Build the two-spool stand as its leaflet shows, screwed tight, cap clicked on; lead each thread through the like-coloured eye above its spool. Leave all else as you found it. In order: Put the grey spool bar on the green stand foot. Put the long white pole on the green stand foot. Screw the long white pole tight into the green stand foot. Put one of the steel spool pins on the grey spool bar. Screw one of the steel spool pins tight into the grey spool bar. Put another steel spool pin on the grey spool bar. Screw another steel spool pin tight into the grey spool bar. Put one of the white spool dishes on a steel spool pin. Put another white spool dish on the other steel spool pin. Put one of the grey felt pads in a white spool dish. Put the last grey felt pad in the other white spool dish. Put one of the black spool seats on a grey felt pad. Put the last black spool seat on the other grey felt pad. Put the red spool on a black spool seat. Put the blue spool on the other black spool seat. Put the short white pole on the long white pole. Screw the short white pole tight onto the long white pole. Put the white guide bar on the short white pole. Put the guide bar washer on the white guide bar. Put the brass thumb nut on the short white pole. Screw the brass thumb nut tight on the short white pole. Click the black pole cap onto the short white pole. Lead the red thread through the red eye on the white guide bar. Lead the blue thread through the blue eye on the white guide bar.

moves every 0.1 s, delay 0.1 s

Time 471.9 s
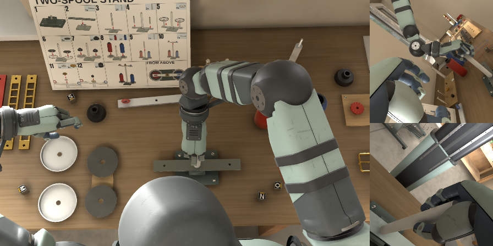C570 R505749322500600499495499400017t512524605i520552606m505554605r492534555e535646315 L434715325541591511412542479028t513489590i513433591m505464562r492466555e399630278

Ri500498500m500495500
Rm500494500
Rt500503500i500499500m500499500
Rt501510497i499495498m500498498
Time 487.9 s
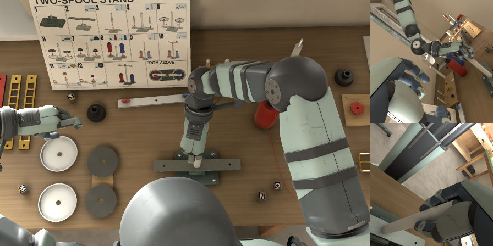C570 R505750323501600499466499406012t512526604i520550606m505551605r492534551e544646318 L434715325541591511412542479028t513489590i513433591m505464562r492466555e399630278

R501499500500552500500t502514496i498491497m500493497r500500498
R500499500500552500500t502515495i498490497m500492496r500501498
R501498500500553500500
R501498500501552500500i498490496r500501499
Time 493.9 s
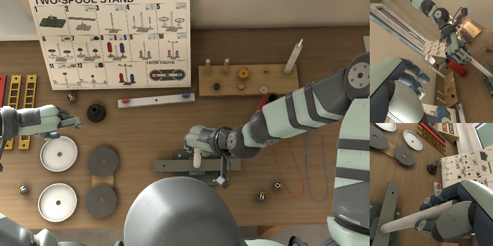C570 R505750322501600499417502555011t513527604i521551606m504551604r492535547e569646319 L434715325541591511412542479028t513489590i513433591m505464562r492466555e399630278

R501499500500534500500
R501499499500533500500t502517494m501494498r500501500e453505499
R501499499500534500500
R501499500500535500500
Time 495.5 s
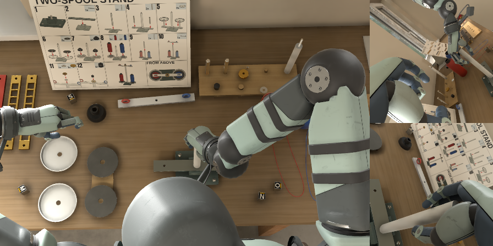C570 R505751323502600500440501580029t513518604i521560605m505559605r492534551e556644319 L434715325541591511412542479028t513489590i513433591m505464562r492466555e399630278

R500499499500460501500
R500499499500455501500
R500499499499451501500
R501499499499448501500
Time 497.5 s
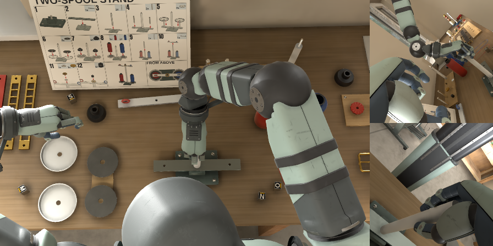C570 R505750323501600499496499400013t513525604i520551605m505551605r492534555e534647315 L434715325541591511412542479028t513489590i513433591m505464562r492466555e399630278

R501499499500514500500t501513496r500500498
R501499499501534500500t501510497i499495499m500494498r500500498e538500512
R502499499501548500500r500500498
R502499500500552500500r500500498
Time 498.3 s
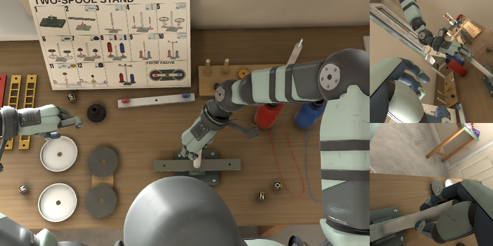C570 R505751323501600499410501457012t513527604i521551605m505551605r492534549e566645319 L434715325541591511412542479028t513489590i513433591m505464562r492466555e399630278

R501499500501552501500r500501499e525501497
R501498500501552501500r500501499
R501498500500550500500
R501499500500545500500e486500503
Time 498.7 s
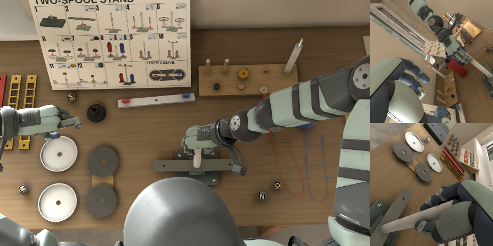C570 R505751322501600499402501522012t513527604i520551605m505551605r492535548e572646318 L434715325541591511412542479028t513489590i513433591m505464562r492466555e399630278

R501499500501541500500e478502504
R501499500501537500500
R501499499500534500500t501509497i499494498m500495498r500501499
R501499499500533500500e453504499
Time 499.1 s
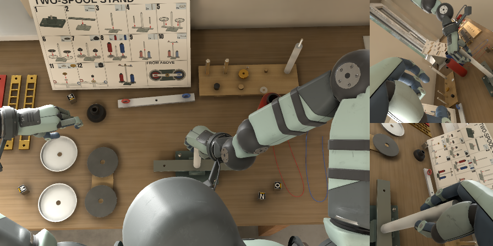C570 R505751323501600499433502574012t513527604i520551605m505550605r492536547e563646319 L434715325541591511412542479028t513489590i513433591m505464562r492466555e399630278

R501499499500534500500
R501499500500535500500t502512496i499494498m500494497e449509493
R501499499501535500500t502511497
R501499499501525500500t501505499i500498500m500498499
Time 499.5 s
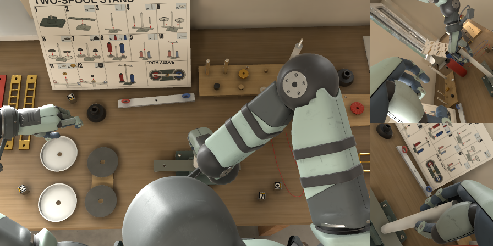C570 R505751323501600498475502597012t512526604i520551605m505550605r492536546e542648318 L434715325541591511412542479028t513489590i513433591m505464562r492466555e399630278

R501499499500512499500t501500500i500501500m500500501
R502500499t502499500m500501500
R502500499500500500500i500502500
R502501499500495500500t501499500i500502500m500501499
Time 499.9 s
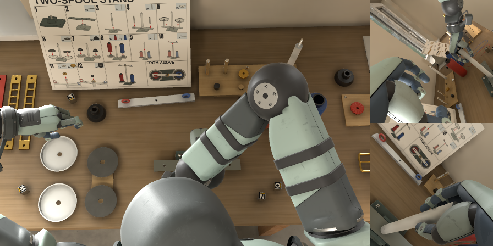C570 R505750323501600499497501600015t511524604i520551605m505552606r492536546e534649316 L434715325541591511412542479028t513489590i513433591m505464562r492466555e399630278

R502500499500490500500t501498500i500503500m500502500
R502499499500487500500t501494500i500506500m500507500r500499502
R501499499500486500500r500498505e515495503
R501500499500486500500t500497500i500504500r500498506e513492501
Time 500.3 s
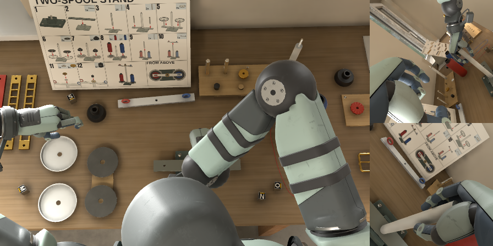C570 R505750323501600499485501599020t512522604i520555605m505555605r492536547e537648317 L434715325541591511412542479028t513489590i513433591m505464562r492466555e399630278

R501500499500487500500r500498505e512490500
R501499499500485501500i500501500r500499504e515489500
R501499499500477501500r500500503e521485499
R502500499499470500500e528483499
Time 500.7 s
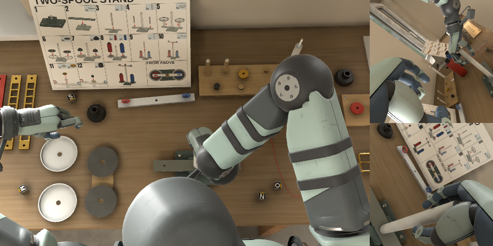C570 R505751323501600499461501592028t512519604i520559605m505559605r492533554e545642317 L434715325541591511412542479028t513489590i513433591m505464562r492466555e399630278

R502499499499465500500e527485498
R501498499500461501500e526491499
R500498500500457501500t500502500i500498500m501498500
R500499500500455501500t500505500i500496500m501495500
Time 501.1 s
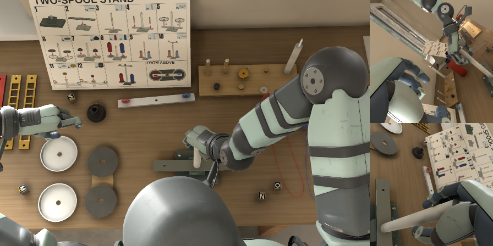C570 R505751323502600499425502566028t512519604i520559605m505559605r492534555e553638316 L434715325541591511412542479028t513489590i513433591m505464562r492466555e399630278

R501499499500459501500m500495500
R501499499500476501500t500504500i500496500m500495500
Rt500503500i500496500m500495500
R501500498t500503500i500496500m500495500
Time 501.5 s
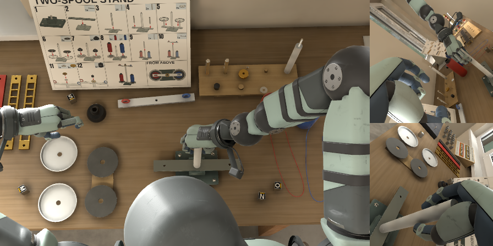C570 R505750323501600500402501519019t513524604i520555605m505554605r492534555e560639317 L434715325541591511412542479028t513489590i513433591m505464562r492466555e399630278

R501500498500500500500t500504500i500496500m500495500
Rt500499500i500495500m500495500
Rt501504499i499498500m500498499
Rt502511497i499496498m499495497r500500498
Rt502518494i498494497m499493496
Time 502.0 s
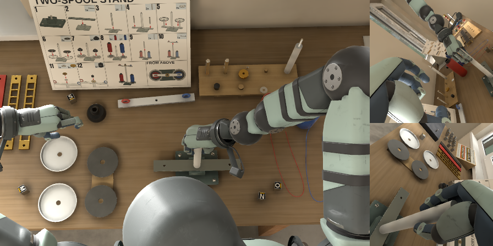C570 R505750323501600499402501519014t512524604i520551606m506550606r492534555e560639317 L434715325541591511412542479028t513489590i513433591m505464562r492466555e399630278

Ri499493497r500500498
Rt502517494i499492497m500492496r500500498
Rt502516495r500500498
Rr500500498
Rr500500498
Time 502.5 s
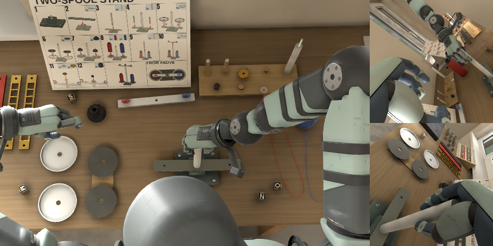C570 R505751323501600499402501519011t512526604i521551605m505549605r492534552e560639317 L434715325541591511412542479028t513489590i513433591m505464562r492466555e399630278

R501499498500499500500
Rr500500498
R501499498500500500500
R501499498500508500500
R501499498500518500500r500501498
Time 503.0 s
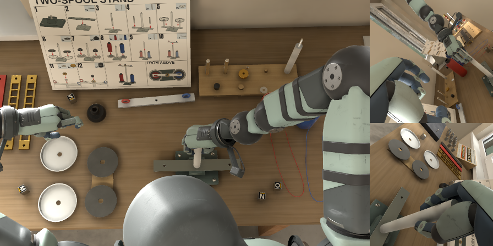C570 R505751323501600499402501518011t513527604i521551605m505549605r492534549e560639317 L434715325541591511412542479028t513489590i513433591m505464562r492466555e399630278

R501499498500524500500
R501499498500526500500
R501500499500526500500
R500500499500527500500t506515495m499490496r500501499
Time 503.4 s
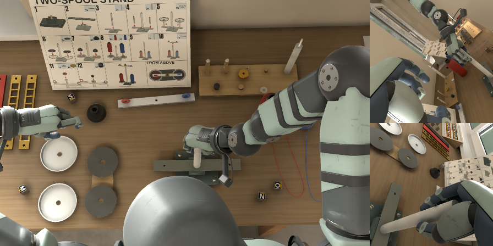C570 R505751323501600499414502551011t509527604i521551605m505551605r492535547e555638316 L434715325541591511412542479028t513489590i513433591m505464562r492466555e399630278

R501500498500527500500
R501500498500526500500
R500500498500526500500t509515495e464499492
R500500498500526500500e470505495
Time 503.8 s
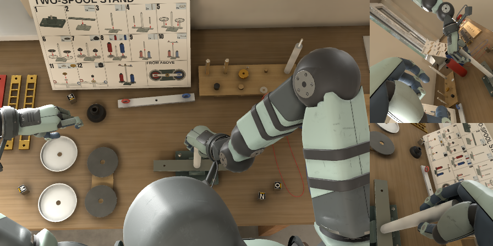C570 R505751323501600499436502577010t508528603i521550605m505549605r492536547e546637314 L434715325541591511412542479028t513489590i513433591m505464562r492466555e399630278

R500499498500522500500e479510498
R499499497500515500500t511515495i497491497m500493496e487509500
R499500497500511500500e491508501
R501499499500500500500e501499500
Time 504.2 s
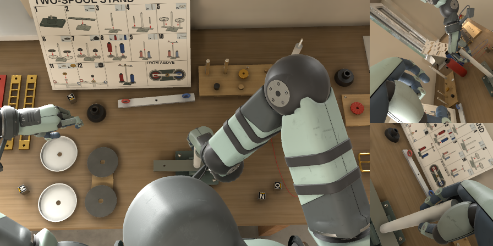C570 R505751323501600499463501593008t508529603i521551605m504548604r492536547e537640313 L434715325541591511412542479028t513489590i513433591m505464562r492466555e399630278

R500499498e504497500
Rt512514496m500496499
Rt511515495i498489496m500499500
hold
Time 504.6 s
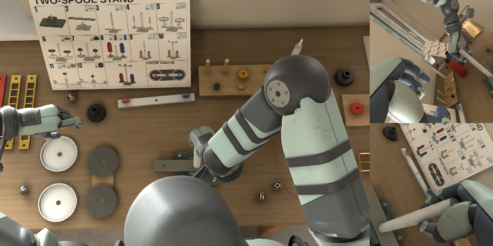C570 R506751323501600499462501592007t510529604i520552605m504545603r492536547e538639313 L434715325541591511412542479028t513489590i513433591m505464562r492466555e399630278

R500499499500500500500
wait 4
Rt506507498i499494498m500499500
Rt499500500i500499500m500500501
Rt500499500i500501500m500501500
hold
Rt502499500i500501500m500502500
Ri500501500m500502500
Rt502495500i500505500m500506500
Rt503491500i500508500m500514501r500499504
R501500499t503487500i500510500m501520501r500498506
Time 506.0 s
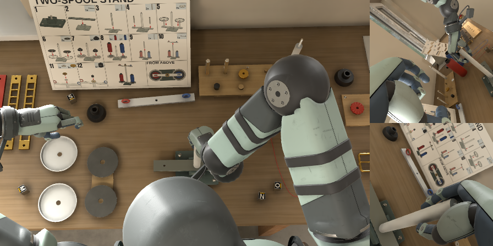C570 R506750323501600499462501592014t510525604i520555605m504548604r492536547e538639313 L434715325541591511412542479028t513489590i513433591m505464562r492466555e399630278

Rt502492500i500507500m501512501r500498507
Ri500503500
Rr500500503
Rt500500501
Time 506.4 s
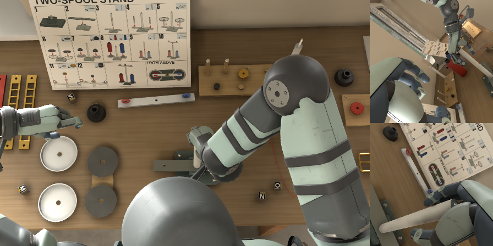C570 R506751323501600499462501592037t512515604i520564605m505565605r492534553e538639313 L434715325541591511412542479028t513489590i513433591m505464562r492466555e399630278

hold
Rr500500501
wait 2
R500490498
R500478498
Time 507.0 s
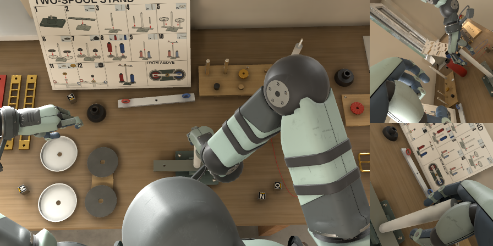C570 R506750323501600499462501592037t512514605i520564605m505564605r492534555e538639313 L434715325541591511412542479028t513489590i513433591m505464562r492466555e399630278

R500467498
R501461499t500502500i500498500m500499501
R505461506t500503500i500499500m500500501
R510467516t501509499i499496500m500497500r500500499
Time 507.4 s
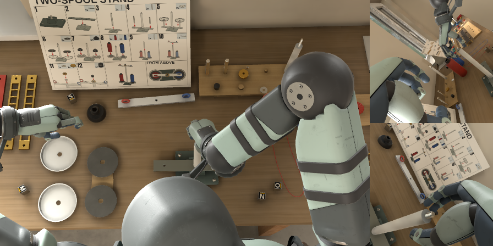C570 R506736323501600499462501592036t512515605i520563605m505564605r492534556e542628308 L434715325541591511412542479028t513489590i513433591m505464562r492466555e399630278

R516484530t500501500i500499500m500499500r500499500
R519500543m500498500r500499500
R514512549r500500501
R507517550500501501500t500498500
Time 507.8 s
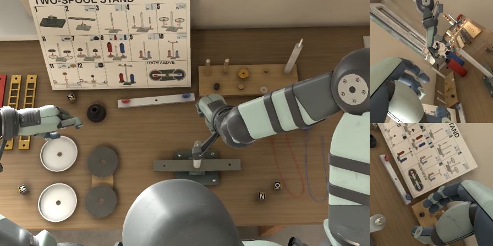C570 R512732338501600499462502592032t513518605i520562605m505562605r492533555e557623307 L434715325541591511412542479028t513489590i513433591m505464562r492466555e399630278

R503518549
R501519548
R502519547
R504521547
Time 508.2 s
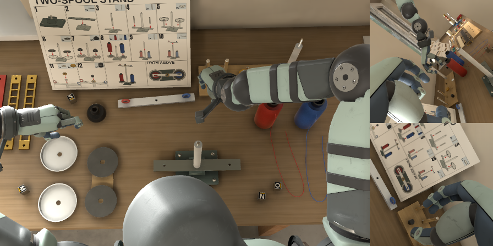C570 R512740359501600498462502593033t513517605i520562605m505562606r492534556e560634314 L434715325541591511412542479028t513489590i513433591m505464562r492466555e399630278

R509523546e499535514
R512525544e500538513
R517526542501501500500
R520527539
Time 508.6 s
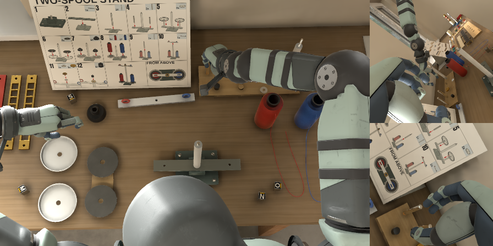C570 R517752381501600498463502593033t513517605i520562605m505562606r492534556e560652321 L434715325541591511412542479028t513489590i513433591m505464562r492466555e399630278

R523527535
R522525531
R518520523
R512513514
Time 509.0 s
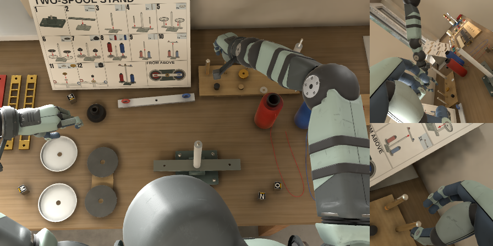C570 R525762393501600498463502593033t513517605i520562605m505562606r492534556e559664323 L434715325541591511412542479028t513489590i513433591m505464562r492466555e399630278

R506505506
R502501501
hold
hold
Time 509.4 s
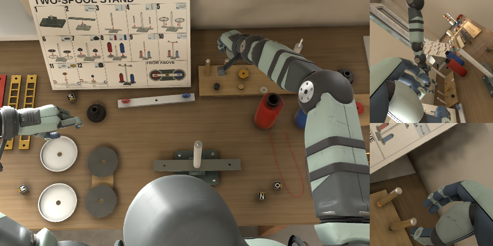C570 R527765396501600499463501593033t513517605i520562605m505562606r492534556e559670323 L434715325541591511412542479028t513489590i513433591m505464562r492466555e399630278

R501505499
R501512499
R501516499
R501516499
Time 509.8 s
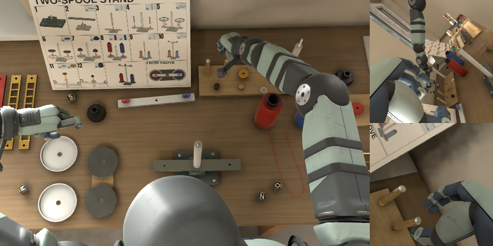C570 R526768396501600499463501593033t513517605i520562605m505562606r492534556e558673323 L434715325541591511412542479028t513489590i513433591m505464562r492466555e399630278

R502516498
R502517498
R501515499
R501512499
